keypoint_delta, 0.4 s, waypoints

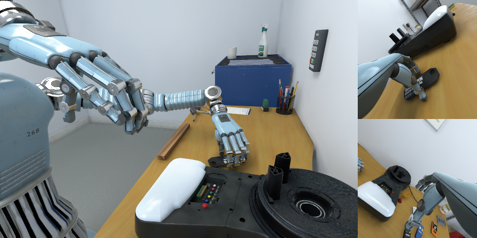R -127 106 288, 0 100 0, 95 0 -32, 108, tips 16 23 126, 25 155 127, 7 155 127, -11 156 122, -28 156 103. L 139 392 587, 2 100 -9, -17 9 98, 72, tips 16 -45 128, 25 -133 127, 6 -133 127, -11 -134 123, -28 -137 106. Camera 410, -2 38 93, 100 6 0

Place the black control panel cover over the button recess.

R501501500 L500504500504498477497502522t500488500i500513500m500513500r500513500l500513500
